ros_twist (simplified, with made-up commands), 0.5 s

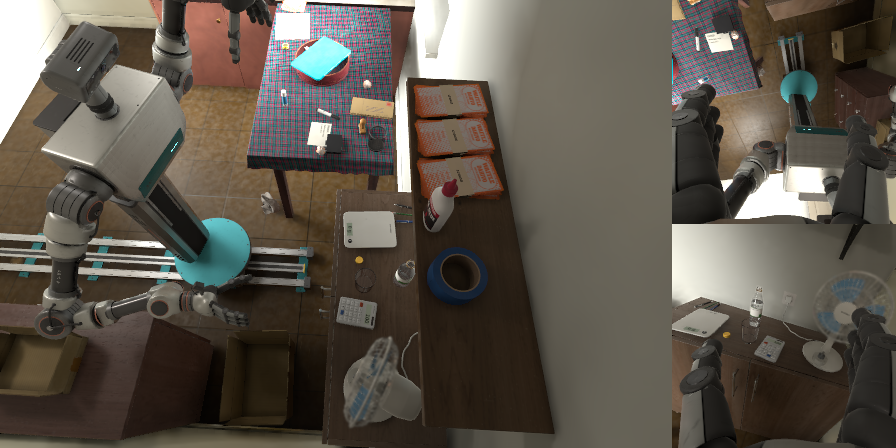R 560 -320 318, 92 39 -7, 39 -86 32, 126, tips 0 -75 145, 23 74 147, 0 74 147, -23 74 147. L 436 210 785, 0 0 -100, 0 -100 0, 126, tips 0 76 145, 23 -74 147, 0 -74 147, -23 -74 147. Base. Camera 891 -482 1370, -13 42 -90, 95 32 1

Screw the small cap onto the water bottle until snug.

right_twist: {linear: {x: 0.001, y: -0.001, z: -0.075}, angular: {x: 0.00, y: 0.00, z: 0.00}}
right_gripper: {position: 0.126}
right_thumb: {thumb_x: 0.000, thumb_y: 0.000, thumb_z: 0.000}
right_index: {index_x: 0.000, index_y: 0.000, index_z: 0.000}
right_middle: {middle_x: 0.000, middle_y: 0.000, middle_z: 0.000}
right_ring: {ring_x: 0.000, ring_y: 0.000, ring_z: 0.000}
left_twist: {linear: {x: 0.001, y: 0.000, z: -0.073}, angular: {x: 0.00, y: 0.00, z: 0.00}}
left_gripper: {position: 0.126}
left_thumb: {thumb_x: 0.000, thumb_y: 0.000, thumb_z: 0.000}
left_index: {index_x: 0.000, index_y: 0.000, index_z: 0.000}
left_middle: {middle_x: 0.000, middle_y: 0.000, middle_z: 0.000}
left_ring: {ring_x: 0.000, ring_y: 0.000, ring_z: 0.000}
cmd_vel: {linear: {x: 0.000, y: 0.000}, angular: {z: 0.000}}
